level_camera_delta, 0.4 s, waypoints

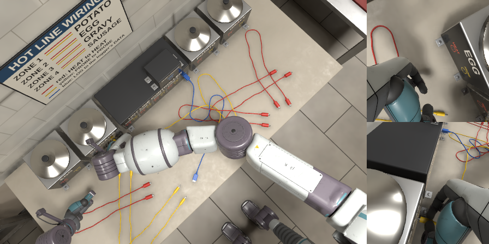R -304 1220 121, -45 89 6, 75 34 57, 0, tips 24 46 132, 27 70 136, 9 56 78. L -378 1175 -79, 54 45 71, 40 -88 25, 14, tips 24 -34 133, 26 -83 135, 8 -54 93. Base. Camera 1260, -2 98 17, 100 2 0

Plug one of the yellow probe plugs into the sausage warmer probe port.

R495499506500500500500t504517491i504483490m500500500 L500501500500500500499t500500500i499500500m500500500 B500500500
